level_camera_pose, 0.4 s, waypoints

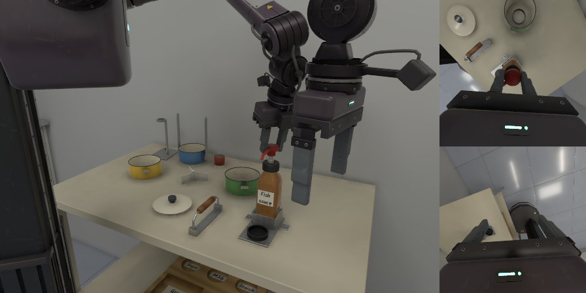R 139 176 374, 0 100 0, -66 0 -75, 110. L 132 255 727, -8 97 24, 95 0 32, 34. Base. Camera 478, 0 33 94, 100 0 0
R535544343500600500434500425110 L533564432492597524595500532034 B500500500

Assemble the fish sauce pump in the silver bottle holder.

L533565432492597524595500532056
